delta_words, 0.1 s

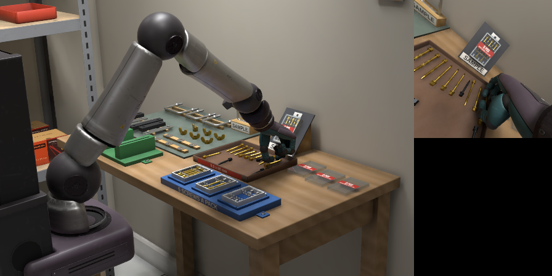R 158 641 1659, 0 100 0, 77 0 63, 1, tips 17 35 106, 18 59 108, 7 43 74, -10 40 66, -22 39 60. Base. Camera 653, -1 32 95, 100 4 0

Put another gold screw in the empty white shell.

R right 1 down 9 near 2 open 1t500500500m500500499r500500500l500500500 B500500500
